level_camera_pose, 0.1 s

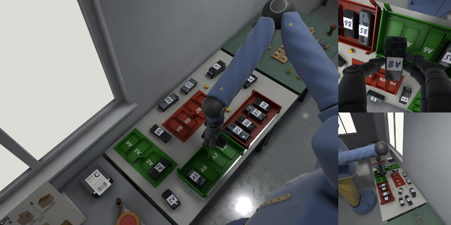R 152 1258 645, 8 98 16, -51 17 -84, 47, tips 0 -35 176, 15 34 178, -15 35 178. Base. Camera 1402, -5 84 54, 100 6 0
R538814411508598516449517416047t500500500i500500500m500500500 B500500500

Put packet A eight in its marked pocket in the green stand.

R548818410514597518438522425032t500510498i500493499m500492499
